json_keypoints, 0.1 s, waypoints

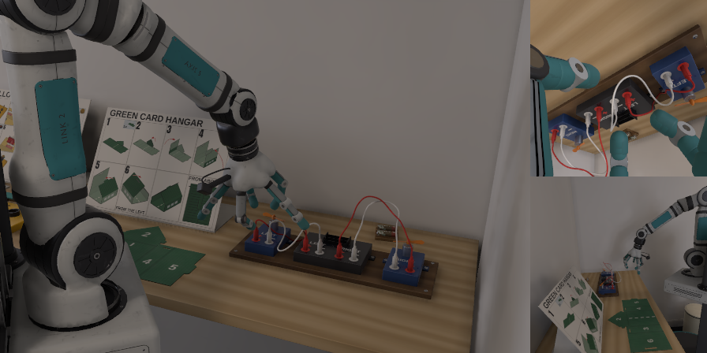R 430 190 169, 28 14 -95, 65 70 30, 60, tips 0 -38 139, 113 -36 129, 22 31 139, -22 31 139, -113 -37 129. Base. Camera 42 -788 617, 36 87 -33, 93 -37 3
{"arm": {"points": [396.4, 173.0, 283.1, 403.8, 162.0, 157.3, 456.1, 218.3, 181.1], "thumb": [0.0, -38.2, 139.3], "index": [112.7, -36.3, 129.2], "middle": [22.3, 31.0, 139.5], "ring": [-22.1, 31.2, 139.5], "little": [-113.1, -36.6, 128.8]}, "base": [0.0, 0.0, 0.000]}

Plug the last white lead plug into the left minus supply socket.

{"done": true}
